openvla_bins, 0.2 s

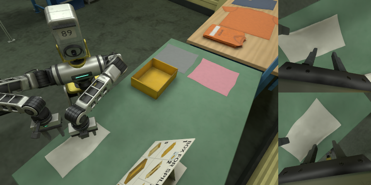R -395 205 754, 5 74 68, -95 25 -21, 49. L -244 202 759, -4 57 82, 95 -23 21, 48. Base. Camera 1622, 2 -65 -76

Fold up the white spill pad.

134 128 135 128 111 112 115 125 137 126 133 111 113 112 128 128 128
